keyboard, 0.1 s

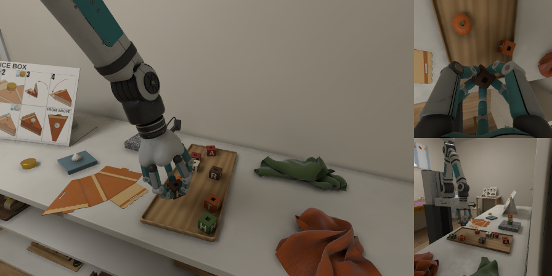R -54 343 406, 29 96 1, 30 -8 -95, 33, tips 0 -24 146, 26 -9 147, 15 20 146, -15 19 146, -23 -7 146. Base. Camera 431, 3 45 89, 100 -7 0

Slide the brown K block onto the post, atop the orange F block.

> a6 r17 w13 i1 q2 x15 middle 0 1 0 ring 0 1 0
